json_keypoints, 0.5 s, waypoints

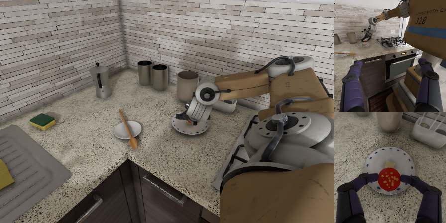R 345 -658 74, 38 -60 -71, -85 -53 0, 43, tips 0 -32 131, 0 28 130. L 342 75 211, -45 -88 -13, -89 44 7, 126, tips 0 75 146, 0 -74 147. Camera 68 -74 566, 47 -67 -58, -82 -58 0
{"right": {"points": [299.8, -586.3, 158.4, 371.6, -641.7, 73.8, 318.4, -674.8, 73.5], "thumb": [0.0, -31.5, 130.7], "index": [0.0, 27.8, 130.3]}, "left": {"points": [395.4, 181.0, 226.8, 276.2, 107.4, 215.9, 406.8, 42.6, 205.7], "thumb": [0.0, 74.5, 146.0], "index": [0.0, -74.1, 146.5]}}

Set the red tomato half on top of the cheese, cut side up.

{"right": {"points": [310.1, -603.5, 151.8, 375.6, -662.9, 67.2, 335.2, -688.2, 67.1], "thumb": [0.0, -29.1, 130.4], "index": [0.0, 23.4, 129.3]}, "left": {"points": [395.3, 181.1, 226.8, 276.1, 107.5, 215.8, 406.6, 42.6, 205.8]}}
